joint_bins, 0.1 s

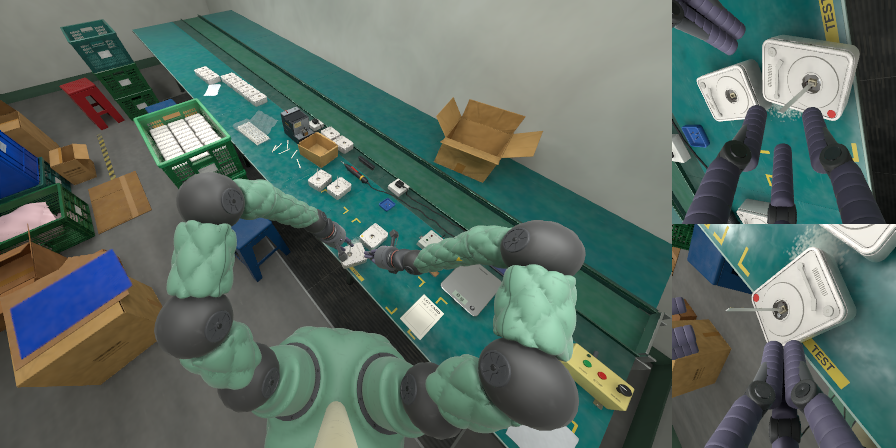R joints 10 11 47 109 117 21 29, 465 -77 890, 42 54 -73, 46 -82 -34, 2. L joints -8 20 33 104 20 12 41, 485 11 919, 19 -43 -88, -77 49 -40, 30. Torso joints 250. Camera 46 7 1709, 56 6 -83, 10 -99 0

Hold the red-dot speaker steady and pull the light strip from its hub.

127 130 131 124 131 128 126 0 128 129 129 126 129 127 126 75 128
